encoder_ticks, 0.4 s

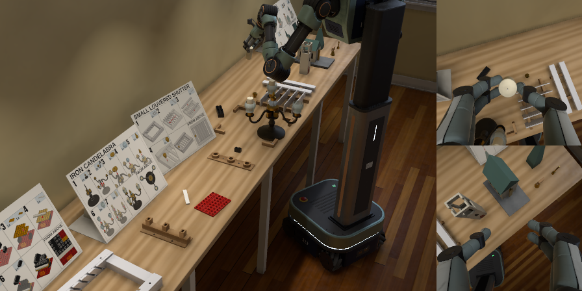R joints 8 25 115 19 -101 104, 508 -348 277, 36 -9 -93, -11 -99 6, 62, tips 0 -40 146, 12 39 147, -12 39 147. L joints -1 34 138 27 -107 123, 433 319 340, 43 9 -90, 17 -98 -2, 22, tips 0 19 145, 12 -19 146, -12 -21 146. Torso joints 871. Base. Camera -1657 1895 1424, 70 -46 -54, -55 -84 0
2139,2330,3361,2266,901,3236,62,0,-40,146,12,39,147,-12,39,147,2040,2440,3623,2350,828,3447,22,0,19,145,12,-19,146,-12,-21,146,871,0,0,2048

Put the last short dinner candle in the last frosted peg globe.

2129,2342,3374,2276,903,3246,63,0,-40,146,12,39,147,-12,39,147,2033,2449,3635,2356,828,3459,8,0,12,143,12,-13,144,-12,-15,145,871,-15,-9,2073
